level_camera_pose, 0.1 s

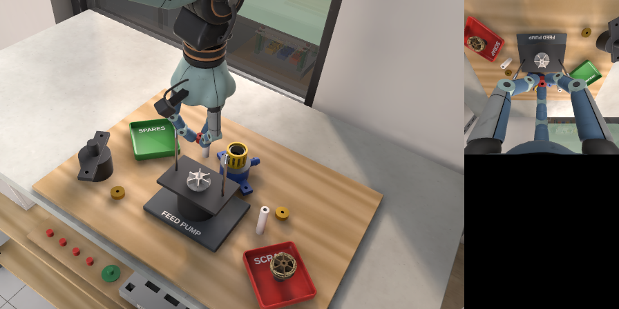R -8 475 514, 1 100 1, -46 0 89, 11, tips 0 -12 146, 13 7 146, -12 7 146. Camera 689, 6 71 70, 100 -9 0
R498619378501600501454500589011t500500500i500500500m500500500

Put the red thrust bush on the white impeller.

R498624378501600501454500589000t500505498i493496497m507496497
